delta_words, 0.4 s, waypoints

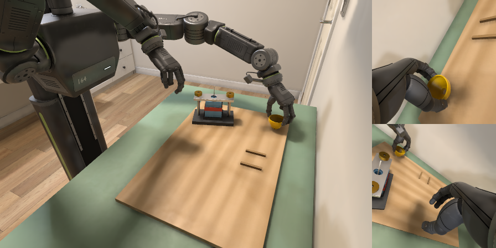R -53 291 626, 0 100 0, 76 0 -65, 36, tips 13 15 104, 20 63 105, 5 64 105, -8 33 55, -18 32 50. L 292 426 639, 0 100 0, -56 0 83, 48, tips 13 -10 104, 20 -71 106, 5 -71 105, -9 -34 52, -17 -33 48. Base. Camera 1261, -2 57 82, 100 4 0

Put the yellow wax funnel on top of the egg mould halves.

R tipaway 0 close 1t499499500m500499500r500500499l500500499 L left 62 up 66 away 23 cw 13 close 15t501489499i500506500m500507499r500500497l500500498 B500500500
